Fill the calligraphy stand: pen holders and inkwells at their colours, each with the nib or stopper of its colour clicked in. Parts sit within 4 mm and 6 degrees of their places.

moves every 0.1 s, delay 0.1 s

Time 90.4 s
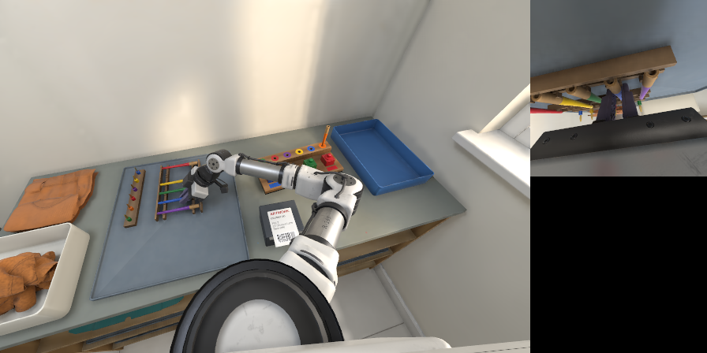C551 R425658350431571483524500403011e546606322

R506465502501498498500e504478505
R514455505501496496500e506468506
R527452512503493491500
R540457517504490486500
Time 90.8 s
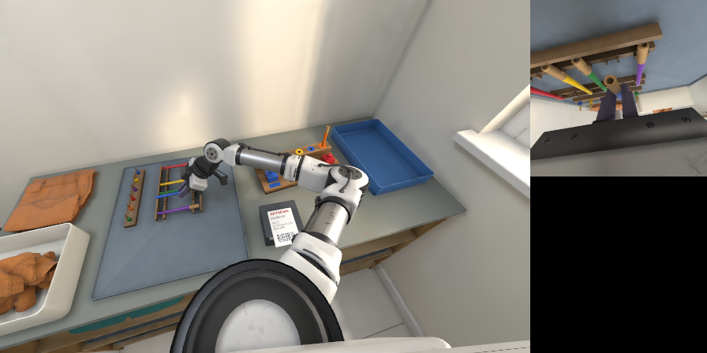C551 R428643351435574482527501404011e549594324

R552466522506487483500
R559475525507485481500
R563482527509484480500
R564486529511483479500e504459497
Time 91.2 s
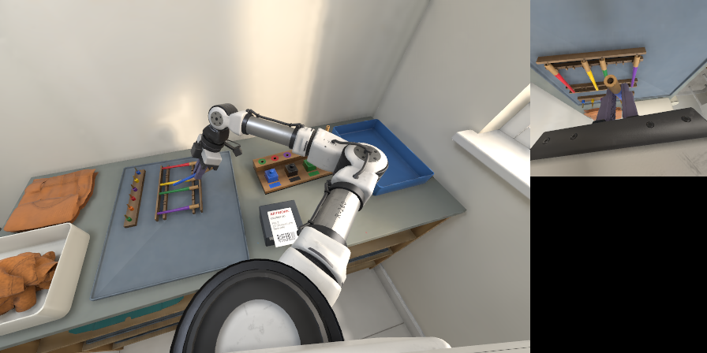C551 R446631358454586480542501409011e551582324

R565489530512483479500e505458494
R566490531513483480500e506464492
R566492532514484481500e510473488
R566493532516483482500e512476486
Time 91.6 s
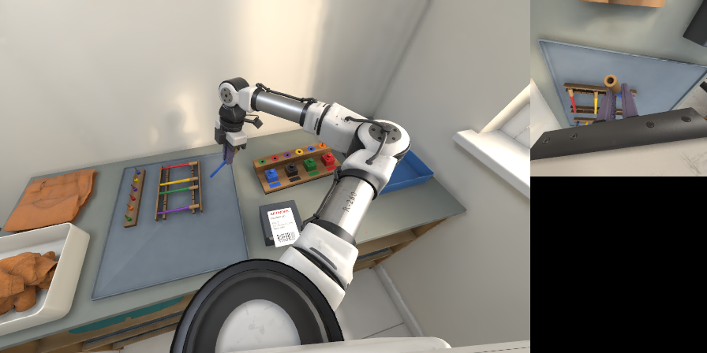C551 R471626370483598487562501421011e553567322

R566494533517483483500e515480483
R566494533518483484500e518483480
R565495534519484485500e520487477
R564495534520483486500e522490474
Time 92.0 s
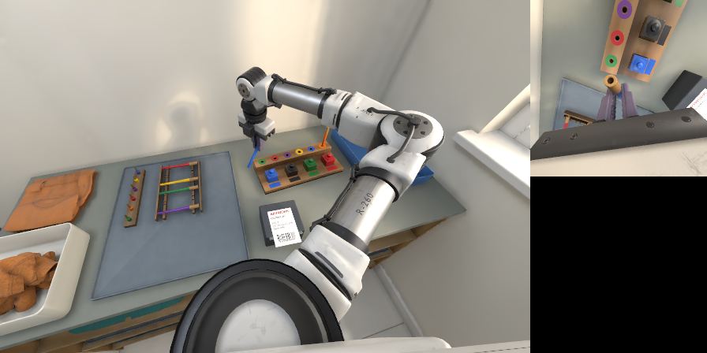C551 R497623383506599509578501438011e559559316

R563495534520483487500e525497471
R563495534521483488500e526501469
R561496534521483490500e527505466
R559497533522483491500e526512466
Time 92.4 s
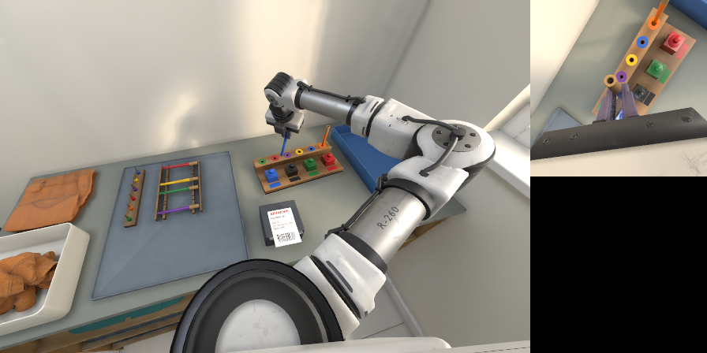C551 R526621398518589542592500460011e571557301

R554502530521485493500e524520469
R546508526518487495500e520524474
R531514518512491497500e513522483
R517517510507494499500e507519492
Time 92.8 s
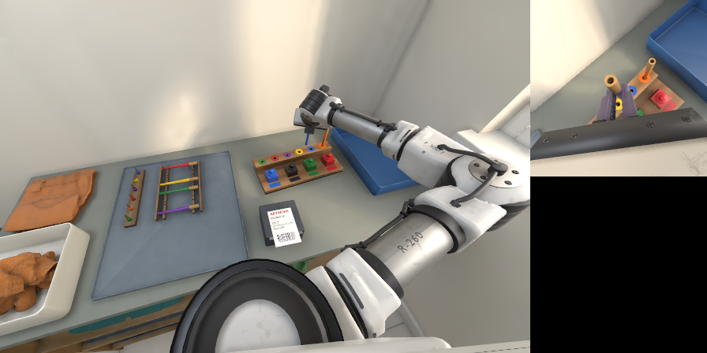C551 R544622409515575564597500477011e578563293

R506513504
R503508501
R500505500
hold
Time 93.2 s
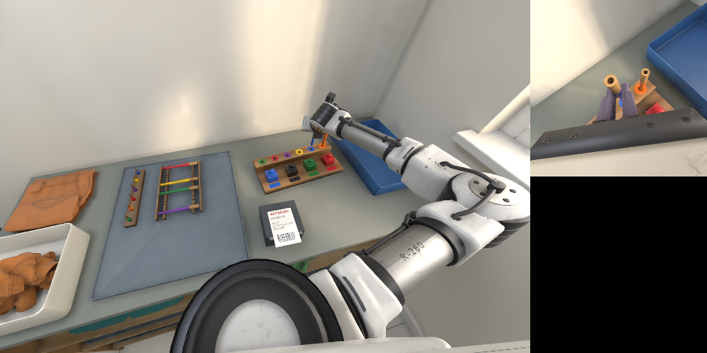C551 R549627411512571569598500483011e580568291

R499501500
hold
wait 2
R500502500
R501505499500500499500
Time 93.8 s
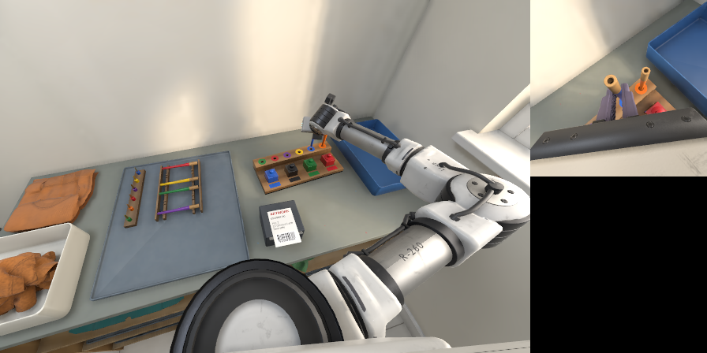C551 R548628411512571569598500483011e580569291

R501508499
R500509500
R500512500
R500515500
